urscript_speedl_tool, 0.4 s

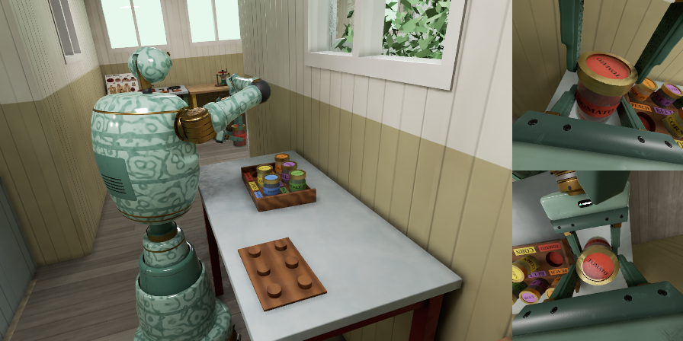R -115 432 1575, -1 100 -1, -31 0 95, 70. L -116 492 1575, 91 34 23, 24 0 -97, 67. Base. Camera 662, -2 40 92, 100 6 0

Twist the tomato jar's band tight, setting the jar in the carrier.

speedl(in_tool([0.001, -0.002, 0.002, -0.01, -0.01, 1.93]), a=5) # right
rq_move(111) # right
speedl(in_tool([0.000, 0.000, 0.000, 0.00, 0.00, 0.00]), a=5) # left
rq_move(129) # left
set_base([0.000, 0.000, 0.000])
